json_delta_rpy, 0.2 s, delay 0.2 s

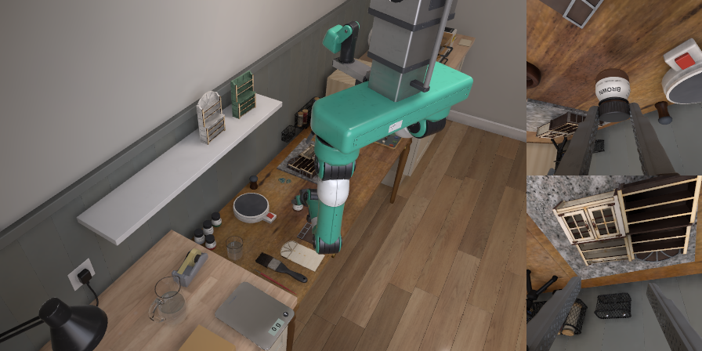R 599 -265 164, 48 -5 -87, 1 100 -5, 80. L 336 39 110, 66 -24 -72, 34 94 0, 36. Base. Camera -696 928 1395, 63 -43 -65, -56 -83 0

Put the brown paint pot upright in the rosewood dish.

{"left": {"position": {"x": -7.2, "y": -45.5, "z": -6.3}, "rotation": {"roll": -0.2, "pitch": -0.4, "yaw": -4.7}, "grip": 0.32}}
